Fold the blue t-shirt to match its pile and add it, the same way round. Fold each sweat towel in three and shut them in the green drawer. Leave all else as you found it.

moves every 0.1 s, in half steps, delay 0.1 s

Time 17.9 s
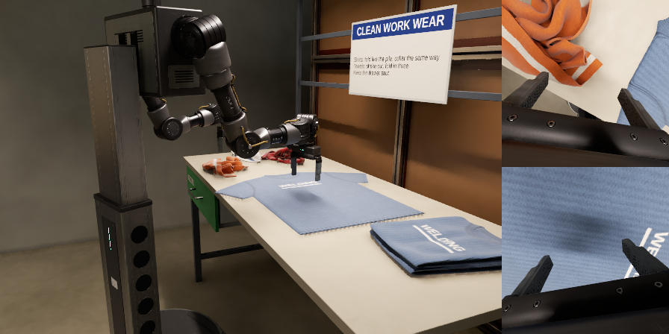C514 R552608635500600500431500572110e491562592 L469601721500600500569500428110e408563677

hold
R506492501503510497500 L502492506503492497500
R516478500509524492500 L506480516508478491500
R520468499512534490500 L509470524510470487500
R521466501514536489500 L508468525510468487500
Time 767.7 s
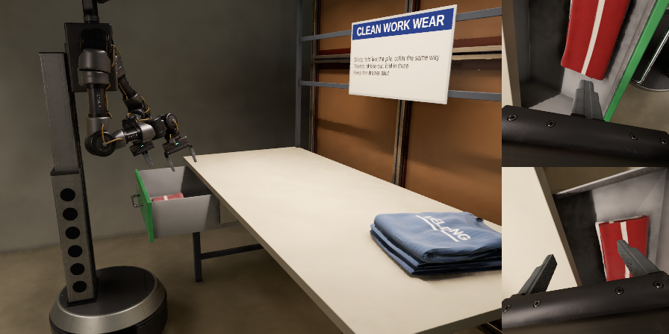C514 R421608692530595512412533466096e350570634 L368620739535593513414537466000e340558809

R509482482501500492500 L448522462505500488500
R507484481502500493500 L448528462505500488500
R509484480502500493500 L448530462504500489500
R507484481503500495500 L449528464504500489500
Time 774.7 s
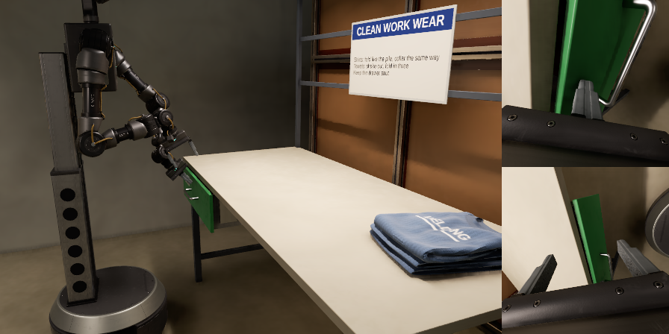C514 R425601683540590516416544467096e342570629 L417646752562575524430567473000e372546789

L511500507
L511500507
L511500507
L511500507
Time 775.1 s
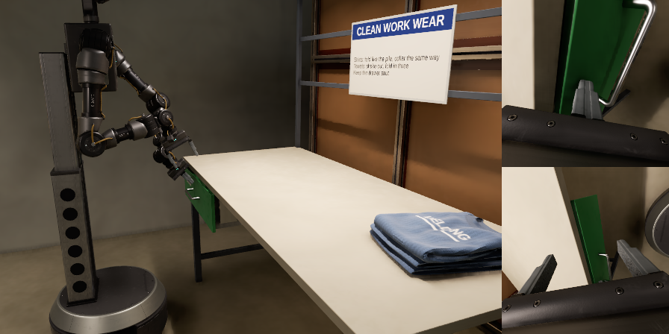C514 R425601683540590516416544467096e342570629 L419646753562575524430567473000e372546789

L511500507
L509500505
L508498504
L507498502
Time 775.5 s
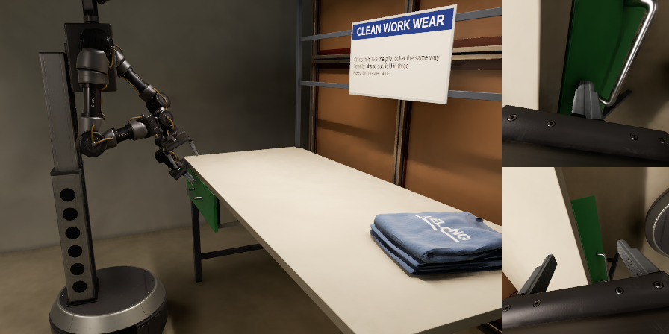C514 R425601683540590516416543467096e342570629 L421646754562574525431567473000e372546789

L508500504
L508500504
L511500504
L515500506
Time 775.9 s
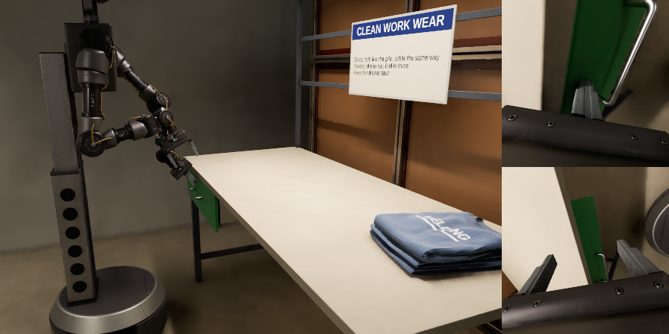C514 R425601683540590516416544467096e342570629 L422646755562574524430567473000e373546789

L519500507
L503502500500500500500
hold
hold
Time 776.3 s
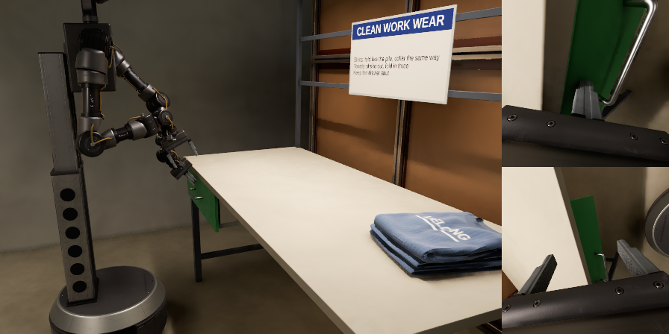C514 R425601683541590516416544467096e342570629 L422646755562575524430566473000e372546789

hold
L503500500
hold
L500498500
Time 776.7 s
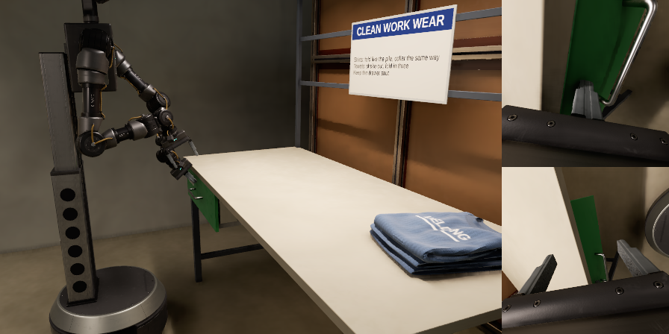C514 R425601683540590516416544467096e342570629 L422646754562575524430566474000e372546789

L486492496500498497500
L468484490
L454482486
L453480487499500498540
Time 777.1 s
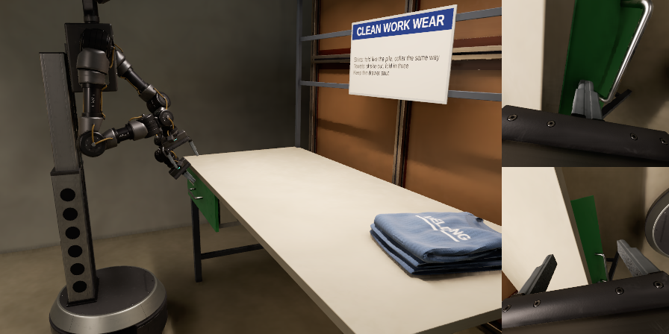C514 R425601683540590516416543467096e342570629 L421645754562574525431567473000e372546790

L455468499497500503540
L457452514496500508540
L459444523496500511540
L456442526496500511540
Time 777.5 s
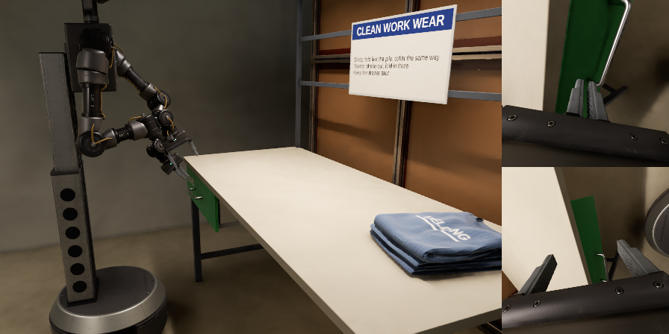C514 R425601683540590516416544467096e342570629 L410637753561576523429565472015e371544798

L455440524496500511540
L457440523496500511540
L465442529496500511538
L471446537496500511500
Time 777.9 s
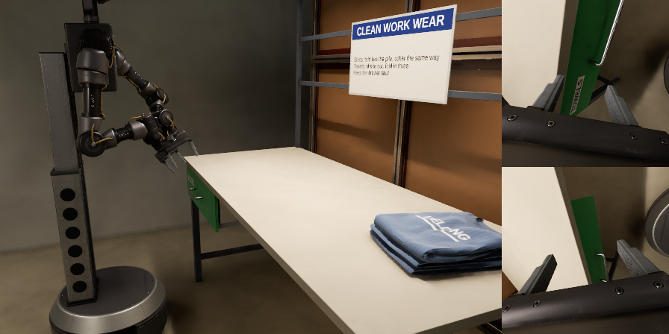C514 R425601683540590516416544467096e342570629 L402627757555581521425559470065e363542814

L473448540498498510500
L473448540496500508500
L475448539496500508500
L477448538496500508500e341560484
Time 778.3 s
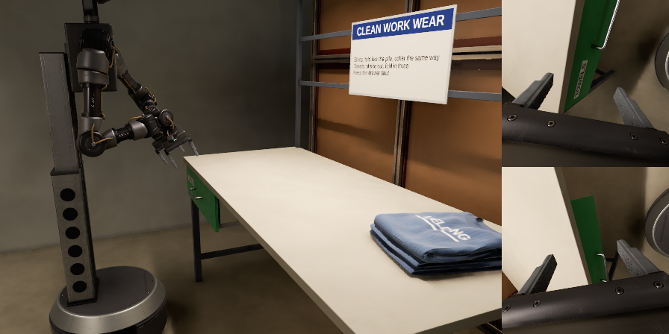C514 R425601683540590516416543467096e342570630 L395614766548586519420552468096e342547825

L477450538496500508500e337562451
L478446539498500507500e351556421
L481460534499500506500e400538430
L491480520
